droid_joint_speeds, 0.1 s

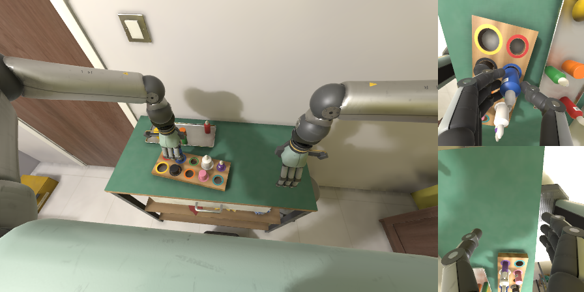R joints 104 45 -116 125 -72 0 -12, 415 -205 941, -2 0 -100, -100 0 2, 105, tips 0 -62 145, 23 60 147, 0 60 147, -23 60 147. L joints 99 41 -119 109 -65 -1 -25, 482 219 894, 0 -2 -100, 100 -1 0, 31, tips 0 24 145, 23 -19 146, 0 -24 147, -23 -20 146. Torso joints 778. Base. Head 5 56. Camera 126 6 1493, 55 5 -83, 9 -100 0

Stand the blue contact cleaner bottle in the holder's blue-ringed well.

[0.00, 0.00, 0.00, 0.00, 0.00, 0.00, 0.00, 0.16, 0.000, 0.000, 0.000, 0.000, 0.000, 0.000, 0.000, 0.000, 0.000, 0.000, 0.000, 0.000, 0.00, 0.00, 0.00, 0.00, 0.00, 0.00, 0.00, 0.87, 0.000, 0.000, 0.000, 0.000, 0.000, 0.000, 0.000, 0.000, 0.000, 0.000, 0.000, 0.000, 0.000, 0.000, 0.000, 0.00, 0.00, 0.00]
